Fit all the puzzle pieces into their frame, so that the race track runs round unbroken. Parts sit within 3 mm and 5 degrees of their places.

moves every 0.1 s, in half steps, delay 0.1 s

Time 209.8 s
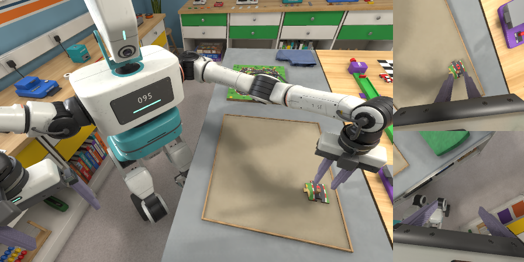C545 R415611293500600500420500441128e345545318 L583637326500600500587499451032e547595388

L500438500
L500456500
L500474500
L500488500
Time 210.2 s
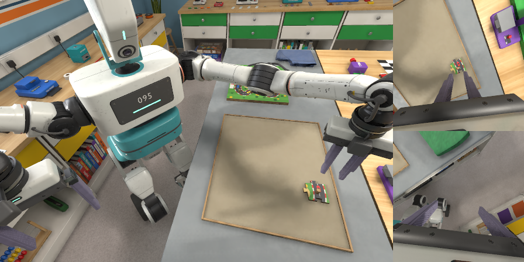C545 R415611293500600500420500441128e345545318 L583625326500600500587500451032e544584385

hold
hold
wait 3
L500500498
hold
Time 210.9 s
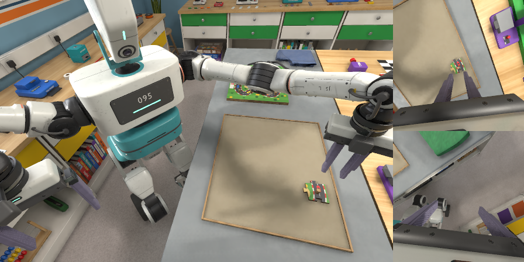C545 R415611293500600500420500441128e345545318 L583624326500600500587500451032e544583385

hold
hold
L502498500
L506488501498500498500
L514472500495500493500
